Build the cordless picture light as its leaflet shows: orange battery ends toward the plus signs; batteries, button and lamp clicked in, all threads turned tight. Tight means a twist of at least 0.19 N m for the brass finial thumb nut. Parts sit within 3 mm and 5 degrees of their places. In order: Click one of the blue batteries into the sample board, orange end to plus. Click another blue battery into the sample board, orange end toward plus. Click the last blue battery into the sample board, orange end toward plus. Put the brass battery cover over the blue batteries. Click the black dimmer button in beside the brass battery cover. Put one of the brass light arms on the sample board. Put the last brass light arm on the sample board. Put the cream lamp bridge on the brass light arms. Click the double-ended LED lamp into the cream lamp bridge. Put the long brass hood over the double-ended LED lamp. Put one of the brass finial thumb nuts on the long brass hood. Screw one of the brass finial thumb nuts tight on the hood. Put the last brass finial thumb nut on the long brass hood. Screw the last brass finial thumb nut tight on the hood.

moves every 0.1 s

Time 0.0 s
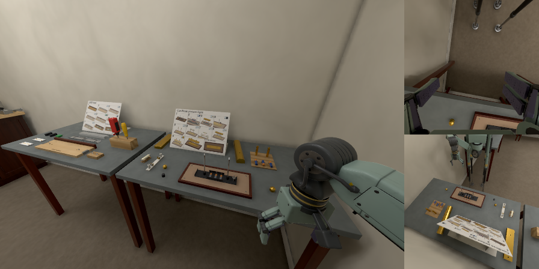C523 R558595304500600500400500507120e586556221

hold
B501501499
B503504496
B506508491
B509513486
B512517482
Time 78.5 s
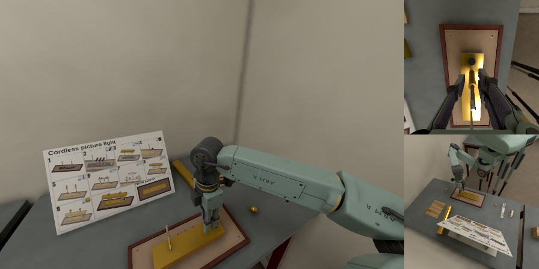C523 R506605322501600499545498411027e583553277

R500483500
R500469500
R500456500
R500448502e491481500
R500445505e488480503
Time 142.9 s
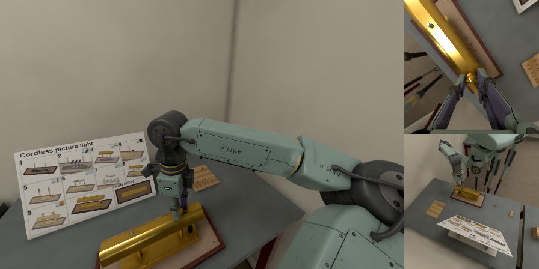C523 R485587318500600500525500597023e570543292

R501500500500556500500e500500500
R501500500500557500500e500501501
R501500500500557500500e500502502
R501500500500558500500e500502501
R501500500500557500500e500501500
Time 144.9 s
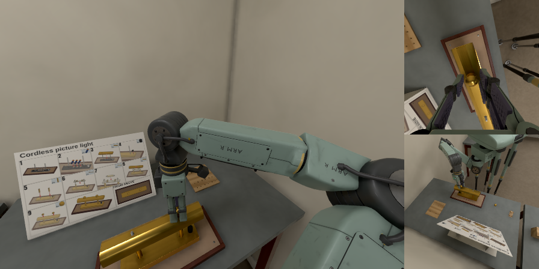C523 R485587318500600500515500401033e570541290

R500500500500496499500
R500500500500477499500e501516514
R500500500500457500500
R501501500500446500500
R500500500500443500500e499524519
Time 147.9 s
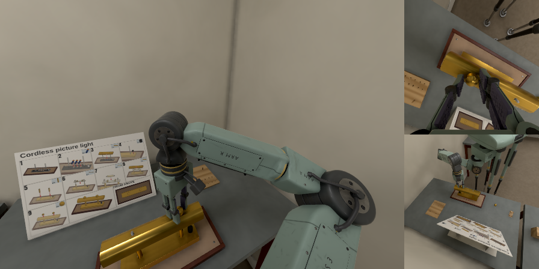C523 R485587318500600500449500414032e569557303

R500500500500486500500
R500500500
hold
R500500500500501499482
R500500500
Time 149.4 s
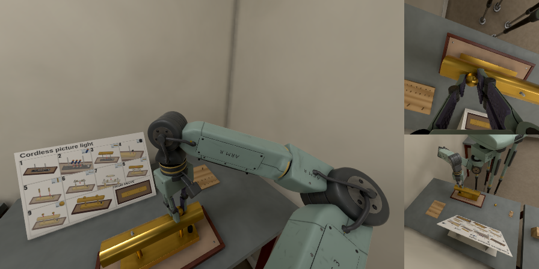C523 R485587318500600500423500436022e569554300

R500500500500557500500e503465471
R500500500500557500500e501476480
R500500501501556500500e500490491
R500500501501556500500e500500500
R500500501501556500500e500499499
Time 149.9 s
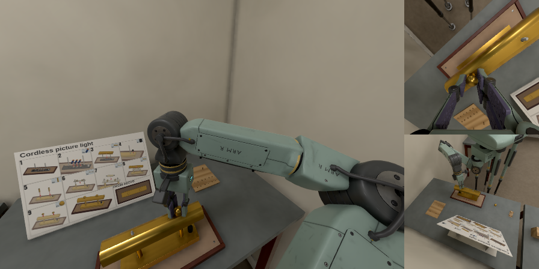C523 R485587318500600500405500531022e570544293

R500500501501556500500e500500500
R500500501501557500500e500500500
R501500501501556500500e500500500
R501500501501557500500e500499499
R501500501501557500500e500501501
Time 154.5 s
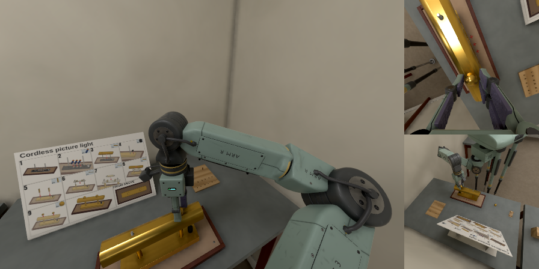C523 R485587318500600500487500599031e569553300

R500500499500443500500e500500500
R500499500500444500500e500497498
R500500500500444500500e500500500
R500500500500444500500e499502502
R500500501500443500500e499502502
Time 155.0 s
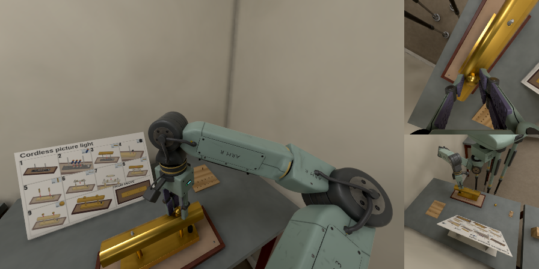C523 R485587318500600500410500543031e569553300

R500500500500443499500e499500501
R500500500500444499500e501497498
R500500500500444500500e500499499
R500500500499443500500e500503502
R500500500499443500500e499506505
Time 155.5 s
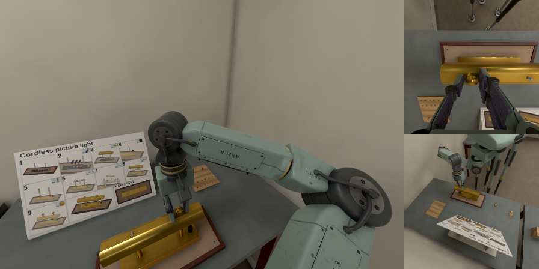C523 R485587318500600500416500446031e569553300

R500500500500448500500e499508506
R500500500500467500500
R500501500500486500500
hold
R500500500
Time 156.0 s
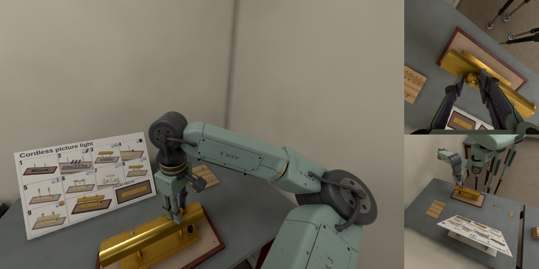C523 R485587318500600500453500412031e569557302

R500500500500501500482
hold
R500500500
hold
hold
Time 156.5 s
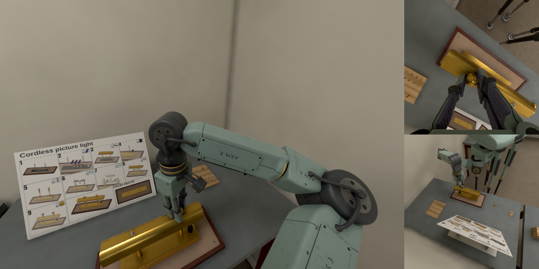C523 R485587318500600500452500412023e569557302

hold
R500500500500504500500
R500500500500522500500e503484488
R500500500500543500500
R500500500500554500500e503465472
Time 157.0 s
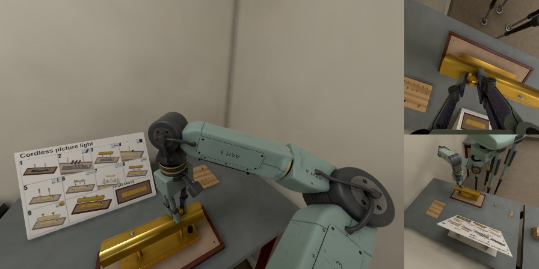C523 R485588318500600500428500431022e570551298

R500500500500556500500e501474478
R500500500500556500500e500489491
R500500500500556500500e500497498
R500500500501556500500e500497498
R500500501501556500500e500498498
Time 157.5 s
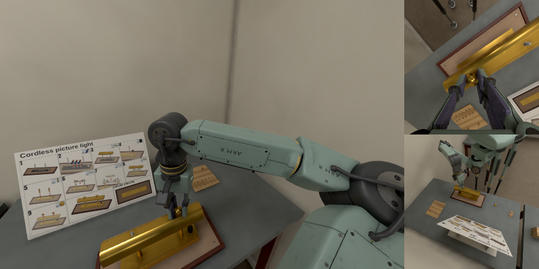C523 R485588318500600500403500523022e570544292

R500500501500557500500e500502501
R500500501500557500500e500501501
R500500501500557500500e500503502
R500500501501556500500e500500500
R501500501501557500500e500501500
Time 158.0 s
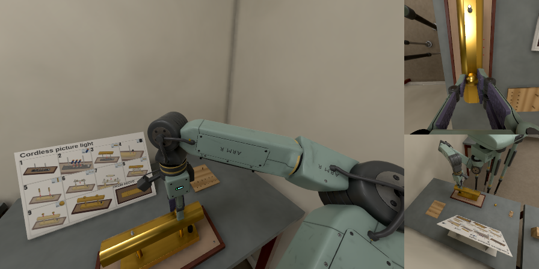C523 R485587318500600500467500594022e570544293

R501500501501557500500e500499499
R501500501501557500500e500500500
R501500501501557500500e500498498
R501500501501557500500e500502501
R501500501501557499500e500499499
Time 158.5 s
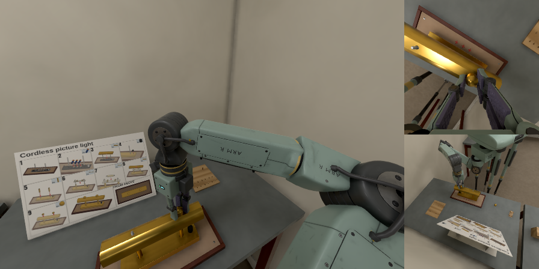C523 R485588318500600500562500578022e570544292

R501500500500557499500e500499500
R501500500500556499500e500498499
R501500500500557499500e500499500
R501500500500556499500e499498499
R501500500500557499500e500500501
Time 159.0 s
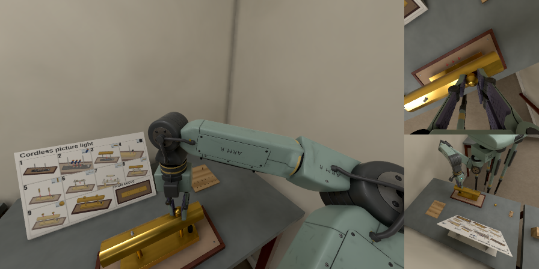C523 R485588318500600500599500489022e570544292

R501500500500557499500e499498499
R501500500500557499500e499499501
R501500500500556499500e499499500
R501500500500557499500e499490493
R501500500500554499500e498489492
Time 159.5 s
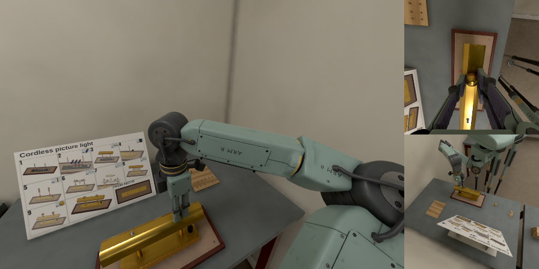C523 R485588318500600500543500410022e570542291

R501500500500534499500
R500500500500513500500
hold
hold
R500500500500500500510
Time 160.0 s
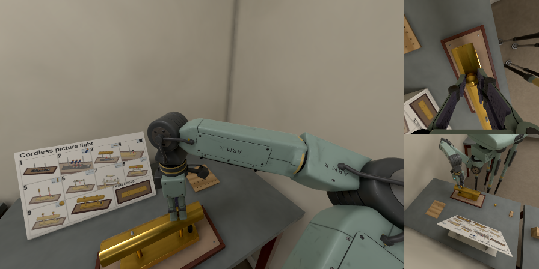C523 R485588318500600500514500401022e570540289

R500500500500500500509
hold
hold
R500500500500496500500
R500500500500479500500e501515513
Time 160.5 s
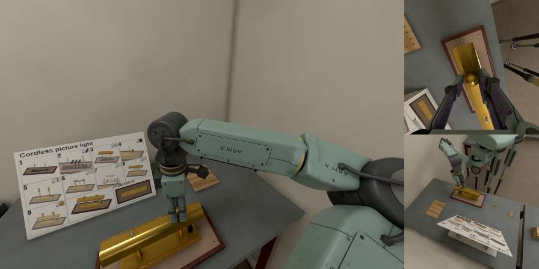C523 R485588318500600500516500401033e570540289

R500500500500460500500
R500500500499449500500e499533528
R500500500500446499500e498525521
R500500500500447499500e498513511
R500500500500448500500e499504503
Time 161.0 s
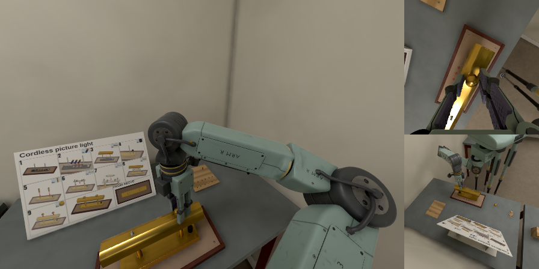C523 R485588318500600500584500445032e569552299

R500499500499447500500e500499500
R500500500500446500500e500498499
R500500500500447500500e500501501
R500500500500447500500e500503502
R500500500500446500500e500500500
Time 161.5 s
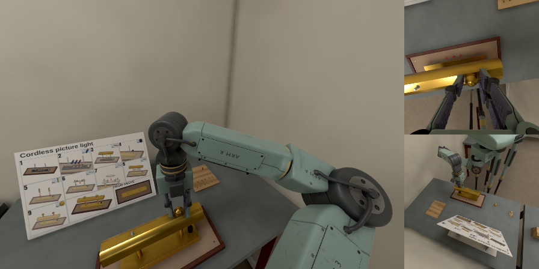C523 R485588318500600500593500536032e569553300

R500500500500447500500e500498498
R500500499500447500500e500501500
R500500500500447500500e500503502
R500500500500447500500e500500500
R500500500500447500500e500498499
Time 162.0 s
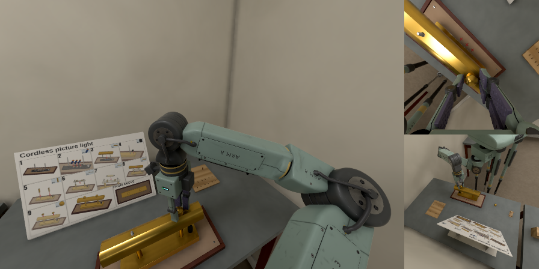C523 R485588318500600500525500597032e569553300

R500500500500447500500e499501501
R500500500500447500500e499502502
R500500500500447499500e500500500
R500500500500451499500e500499500
R500500500500467500500e500500500
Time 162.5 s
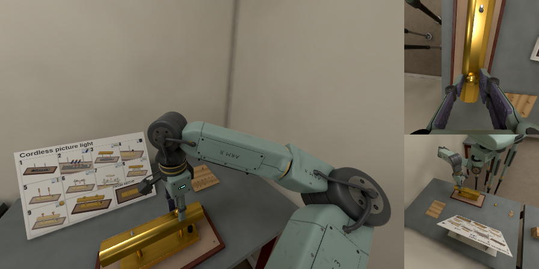C523 R485587318501600501438500578032e569553300

hold
R500500500500498500500
hold
R500500500500500500482
hold
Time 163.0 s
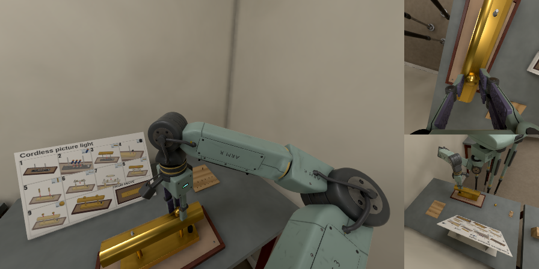C523 R485588318500600500429500570029e569554300

hold
hold
hold
hold
R500500500500504500500
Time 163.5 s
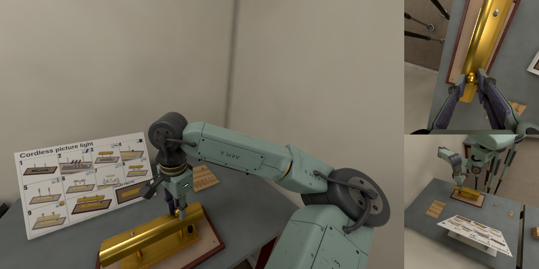C523 R485588318500600500429500571023e569554300

R500500500500522500500
R500500500500542500500
R500500500500553500500
R500500500500555500500e500483486
R500500500500555500500e500496497
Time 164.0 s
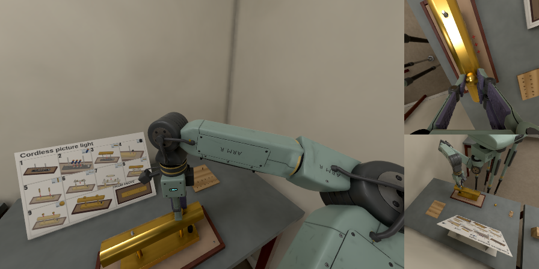C523 R485588318500600500501500600023e570544292

R500500500500556500500e500501501
R500500501500556500500e500499500
R500500501500557500500e500502502
R500500501500557500500e500500500
R500500501500555500500e501498497
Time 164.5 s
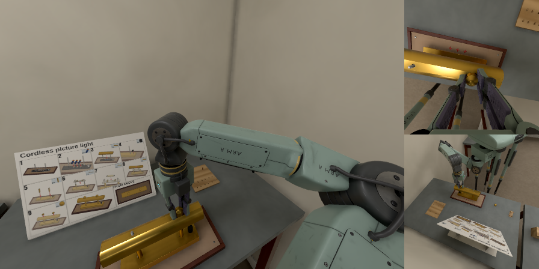C523 R485588318500600500584500554023e570544293

R500500501500556500500e500498498
R501500501500555500500e500504503
R501500501500546500500e500500500
R501500501500533500500e500500500
R501500501501528500500e500501500
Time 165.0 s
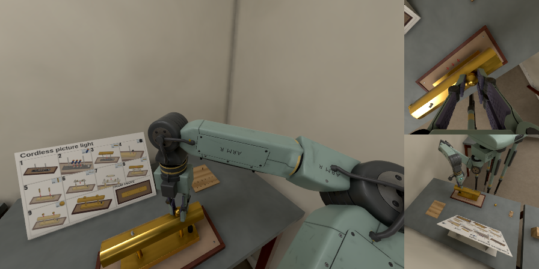C523 R485588318500600500598500478023e570544292

R501500501501527500500e500498498
R501500501500527500500e500500500
R501500501500527500500e500501501
R501500501500527500500e500505504
R501500501500527500500e500501500
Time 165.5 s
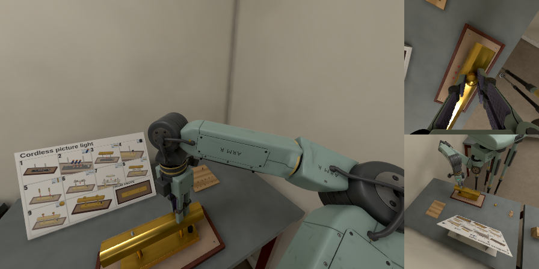C523 R485588318500600500577500436023e570544293

R501500500500528500500e500499498
R501500500500526500500e500502501
R501500500500517500500
Re500503502
hold
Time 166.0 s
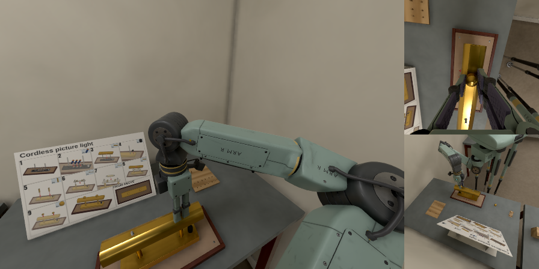C523 R485588318500600500555500417022e570545293

hold
R500500500500501500514
hold
hold
hold
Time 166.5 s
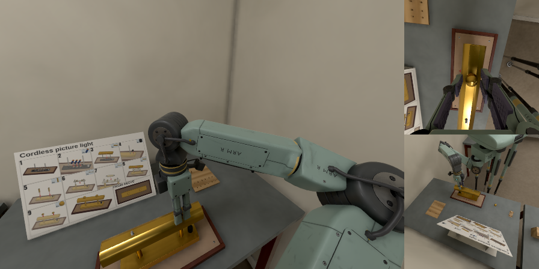C523 R485588318500600500555500416037e570545293

R500499500
R500493500
R499484500500499500500
R494475500500496500500
R486472499500490500500
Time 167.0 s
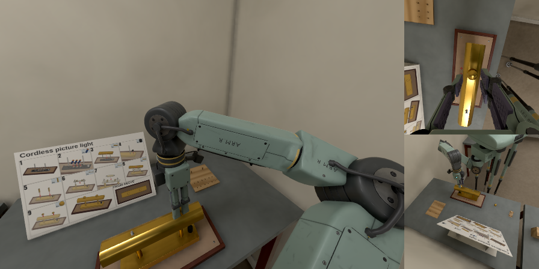C523 R483580318500600500558500418037e568543293

R473479500500481500500
R460490500500472500500e466497536
R451503500500465499500e458502543
R445512500500461500500e452508545
R444520500500460501500e450513542
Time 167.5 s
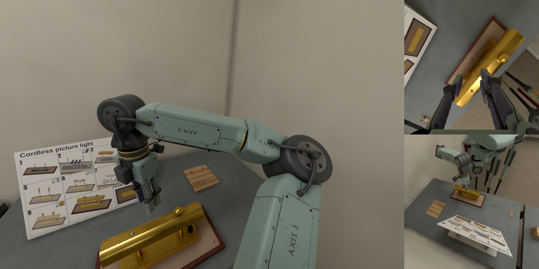C523 R461579317501600500592499462037e550541311

R444525500500460501500e448517540
R443528500500459501500
R443530500501459501500
R446531500501461501500
R447531500500462501500
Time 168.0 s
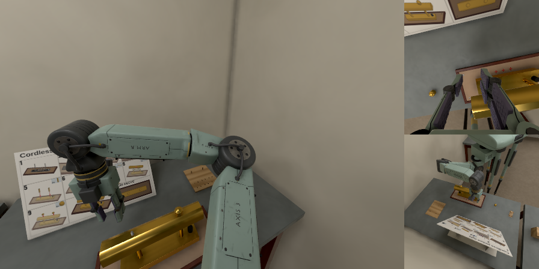C523 R432594317501600500595499532037e522550328

R451529500500465501500
R457526501500469501500
R466520501500476501500e467518507
R472516500500481501500e473516505
R482511500501487501500
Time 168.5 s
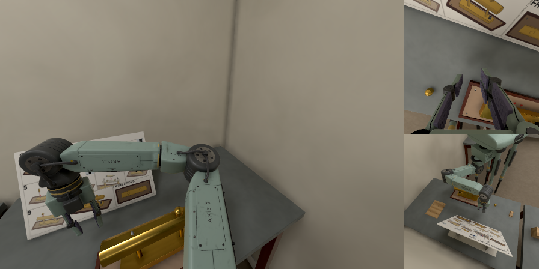C523 R413604317501600500571500571037e501560333

R489507500501492501500
R495504501500496501500
hold
hold
hold
hold
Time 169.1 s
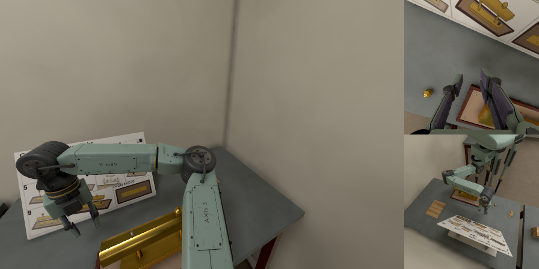C523 R411606317500600500567500575037e499561333

B497499500
B487494500
B473487500
B460480500
B451476500
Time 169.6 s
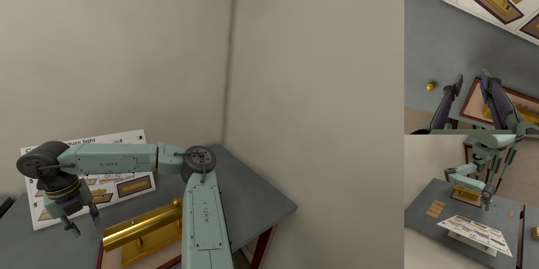C523 R411606317500600500567500575037e499561333

B447473500
B446473500
B452476500
B460480500
B473487500
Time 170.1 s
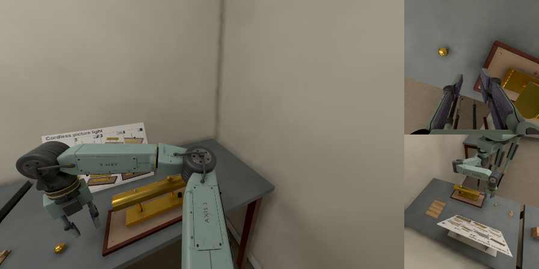C523 R411606317500600500567500575037e499561334

B487494500
hold
hold
hold
hold
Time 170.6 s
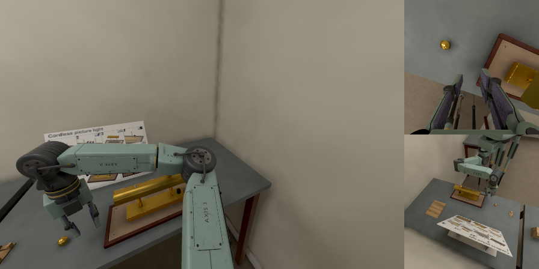C523 R411606317500600500567500575037e499561333

hold
hold
R493500500500495500500
R484499499500488500500
R470498498500478500500
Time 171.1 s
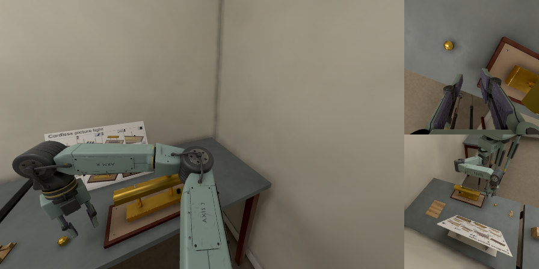C523 R408606317500600500561500579037e496562333

R460497498500471500500
R456498497500469500500
R460501498500472500500
R470509498500478501500
R480516499501486501500
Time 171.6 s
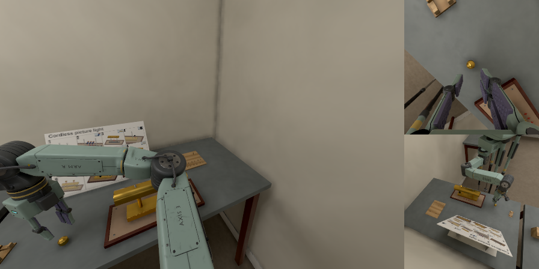C523 R389606316501600499517500598037e476564330

R490517500501493501500
R497513500
R500507500
hold
hold
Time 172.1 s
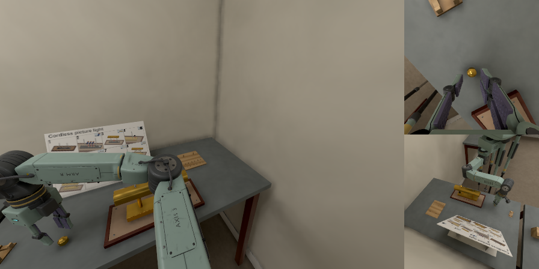C523 R387612316500600500511500599037e475566330

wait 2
R500508500
R500516501
R500522501
R500522501
R500517500
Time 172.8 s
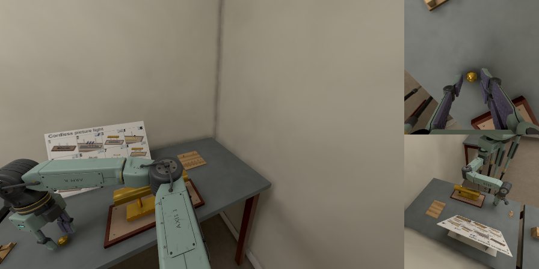C523 R387619316500600500511500599037e475570331

R500511500
hold
hold
hold
R500500500499500500478
hold
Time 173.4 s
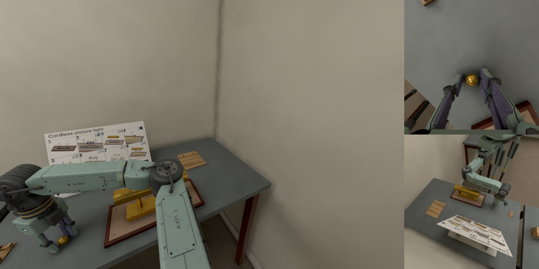C523 R387622316500600500511500599037e475572331

R500500500500500500500
hold
hold
hold
hold
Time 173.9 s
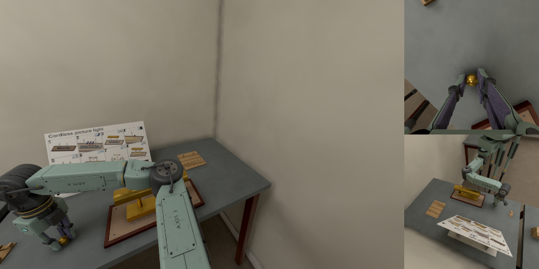C523 R387622316500600500511500599023e475572331

hold
hold
hold
R500491501500499500500
R501482503500497500500
R505476514500488500500
